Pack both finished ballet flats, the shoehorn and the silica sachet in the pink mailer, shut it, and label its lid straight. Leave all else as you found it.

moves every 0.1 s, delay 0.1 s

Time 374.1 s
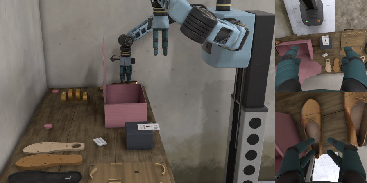C520 R483641706500600500514500599032t519476631i519524631m481524631r481476631e546552734 L523569578500600500498500400112t519566631i519434631m481434631r481566631e550537509

hold
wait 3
R502500499
hold
hold
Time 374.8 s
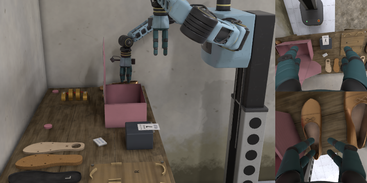C520 R484641706500600500514500599032t519476631i519524631m481524631r481476631e547552734 L523569578500600500498500400112t519566631i519434631m481434631r481566631e550537509

hold
hold
R502514499500499500500e497509499
R502528499e495515496 Le499499501
R503538499500498500500
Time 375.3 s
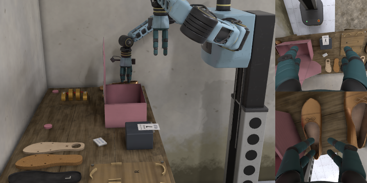C520 R484643706500600500513500599032t519476631i519524631m481524631r481476631e546554733 L523569578500600500498500400112t519566631i519434631m481434631r481566631e550537509

R503538499
R503534499
R502529499
R502525499
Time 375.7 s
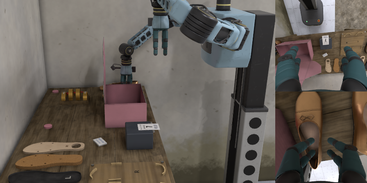C520 R484655706500600500512500599032t519476631i519524631m481524631r481476631e543559731 L523569578500600500498500400112t519566631i519434631m481434631r481566631e550537509

R501522499
R501515500
hold
R501502500
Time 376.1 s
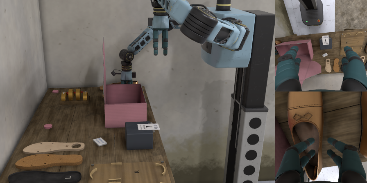C520 R484662706500600500512500599032t519476631i519524631m481524631r481476631e542562729 L523569578500600500498500400112t519566631i519434631m481434631r481566631e550537509

hold
hold
Rt500505500i500495500m500495500r500505500
hold
Rt500505500i500495500m500495500r500505500
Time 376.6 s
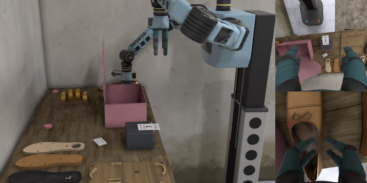C520 R484662706500600500512500599025t519479631i519521631m481521631r481479631e542562729 L523569578500600500498500400112t519566631i519434631m481434631r481566631e550537509

Rt500505500i500495500m500495500r500505500
Rt500505500i500495500m500495500r500505500
Rt500505500i500495500m500495500r500505500
Rt500505500i500495500m500495500r500505500
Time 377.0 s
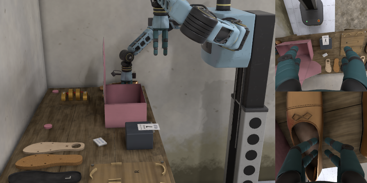C520 R484662706500600500512500599014t519485631i519515631m481515631r481485631e542562729 L523569578500600500498500400112t519566631i519434631m481434631r481566631e550537509

Rt500505500i500495500m500495500r500505500
Rt500505500i500495500m500495500r500505500
Rt500505500i500495500m500495500r500506500
Rt500501500i500499500m500499500r500503500
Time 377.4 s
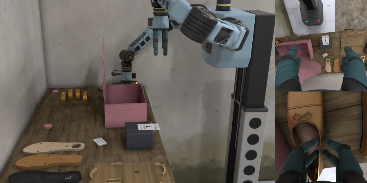C520 R484662706500600500512500599005t519490632i519511632m481511632r481489632e542562729 L523569578500600500498500400112t519566631i519434631m481434631r481566631e550537509

Rt500505497i500492496m500492496r500508496
Rt500509495i500485492m500485492r500514492
Rt500513493i500480489m500480489r500519489
Rt500512494i500481490m500481490r500519490
Ri500482491m500482491
R502493499
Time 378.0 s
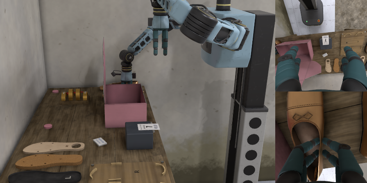C520 R484662706500600500512500599002t518492630i519509631m481509630r481490631e542562729 L523569578500600500498500400112t519566631i519434631m481434631r481566631e550537509

R503480500
R509462500
R519445501
R528434501
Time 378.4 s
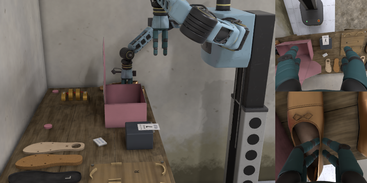C520 R486654706500600500512500599002t518492630i519509631m481509630r481490631e547558734 L523569578500600500498500400112t519566631i519434631m481434631r481566631e550537509

R533428502
R530433494500494499500
R522446481500484499500
R511464466500473499500e496488497
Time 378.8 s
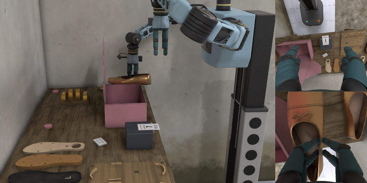C520 R496632706499600500509500600002t518492630i519509631m481509630r481490631e560552741 L524569578500600500498500400112t519566631i519434631m481434631r481566631e550537509

R502481456501465499500
R497491451501462499500
R495496449500461500500
R495498449499461500500
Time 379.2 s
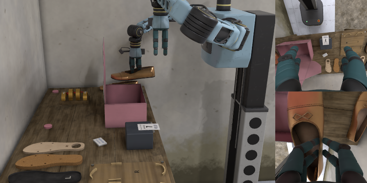C520 R496625692500600501470499596002t518492630i519509631m481509630r481490631e552549737 L523569578500600500498500400112t519566631i519434631m481434631r481566631e550537510

R494499449499460500500
R493500450499460500500e465494472
R491501449499461500500e466494470
R489503449499461500500e465496465
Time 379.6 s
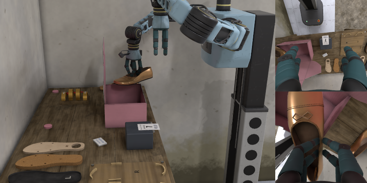C520 R494624675500600501431500572002t518492630i519509631m481509630r481490631e541547728 L523569578500600500498500400112t519566631i519434631m481434631r481566631e550537510

R488505449499461500500
R487505450500461501500
R487505451499462501500
R488505455499466501500
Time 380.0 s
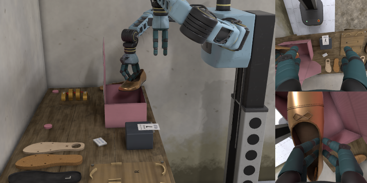C520 R490626658500600501406500534002t518492630i519509631m481509630r481490631e530548716 L523569578500600500498500400112t519566631i519434631m481434631r481566631e550537510

R490504464499472500500
R494503475499481500500
hold
R500501496500496501500
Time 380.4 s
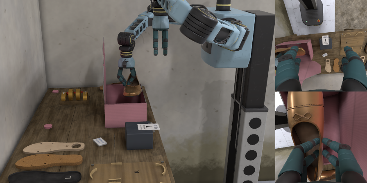C520 R486627646500600500400500504002t518492630i519509631m481509630r481490631e525549707 L523569577500600500498500400112t519566631i519434631m481434631r481566631e550537509

hold
hold
R501500501499500500500
hold
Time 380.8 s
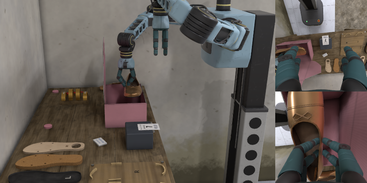C520 R486627645499600501400499502002t518492630i519509631m481509630r481490631e525549707 L523569578500600500498500400112t519566631i519434631m481434631r481566631e550537509

hold
R501514501500501500500
R502529502
R504543502
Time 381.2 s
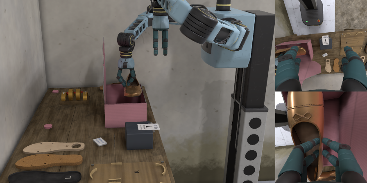C520 R486629646500600500400500502002t518492630i519509631m481509630r481490631e525551707 L523569578500600500498500400112t519566631i519434631m481434631r481566631e550537509

R505548502500501500500
R506546501e498518494
R507543501e498517493
R506535501e498514493
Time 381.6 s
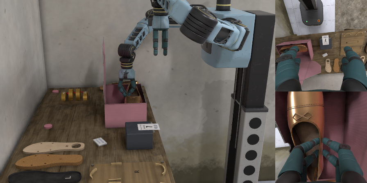C520 R487645646500600500400500503002t518492630i519509631m481509630r481490631e524558704 L523569578500600500498500400112t519566631i519434631m481434631r481566631e550537509

R505530501e499513495
R503525500e498512493
R502523500
R501522501
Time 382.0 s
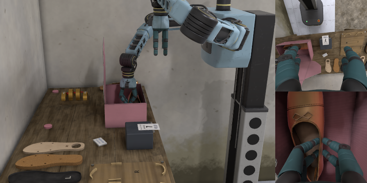C520 R489655646500600501400500503002t518492630i519509631m481509630r481490631e523563702 L523569578500600500498500400112t519566631i519434631m481434631r481566631e550537509

R501519500
R501514500
hold
hold
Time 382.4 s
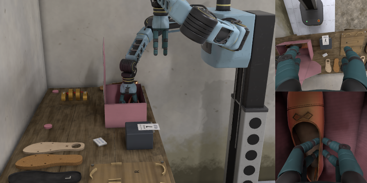C520 R489661646500600500400500503002t518492630i519509631m481509630r481490631e523566700 L523569578500600500498500400112t519566631i519434631m481434631r481566631e550537509

R501500501
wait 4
R501500501
Rt501511496r499520490
hold
hold
hold
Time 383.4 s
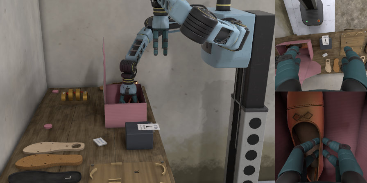C520 R488661646500600500400500503002t519492631i519510631m481509630r481490631e523565701 L523569578500600500498500400112t519566631i519434631m481434631r481566631e550537509

R501501500t500508496i500486493m500487494r500515493
Rt500503499i500495498m500495498r500505498
Rt500499500i500501500m500501500r500499500
Rt500497500i500503500m500503500r500497500
Rt500495500i500505500m500505500r500495500
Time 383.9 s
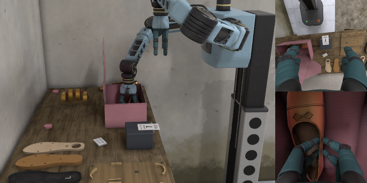C520 R489661646500600500400500503006t519490631i519512631m481511631r481488631e523566701 L523569578500600500498500400112t519566631i519434631m481434631r481566631e550537509

Rt500484500i500514500m500515500r500486500
Rt500487500i500512500m500512500r500488500
Ri500508500m500508500r500492500
Rt500498500
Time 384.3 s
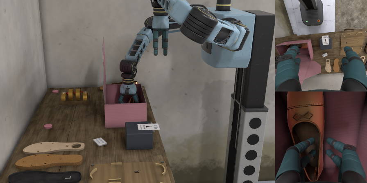C520 R489661646500600500400500503031t519476631i519523631m481523631r481477631e523566701 L523569578500600500498500400112t519566631i519434631m481434631r481566631e550537509

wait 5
R501499501
R501487501
R501473501
R501457500
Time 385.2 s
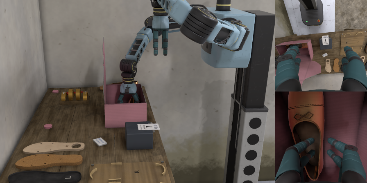C520 R489658647500600500400500503032t519476631i519524631m481524631r481476631e524564702 L523569578500600500498500400112t519566631i519434631m481434631r481566631e550537509

R501447500
R501438502500501500500
R501433508500504500500
R502442526500512499500
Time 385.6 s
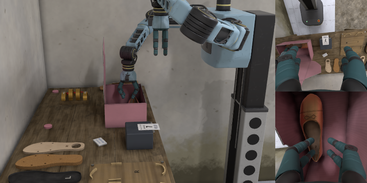C520 R489638647499600500400499505032t519476631i519524631m481524631r481476631e525554708 L523569577500600500498500400112t519566631i519434631m481434631r481566631e550537509

R502456547500520499500e524476538
R502473566500528499500e532484545
R501484575500532499500e536490545
R499494578500534499500
